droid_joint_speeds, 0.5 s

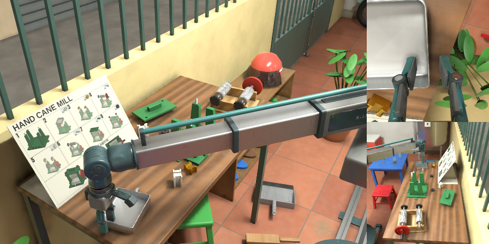R joints -47 86 232 246 0 -86 -148, 683 687 28, 0 0 -100, -27 96 0, 34. Torso joints 637. Camera 77 1194 883, 46 -70 -55, -84 -55 0

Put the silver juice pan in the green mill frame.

[0.00, 0.00, -0.002, -0.002, 0.00, 0.02, 0.00, 1.00, 0.000]
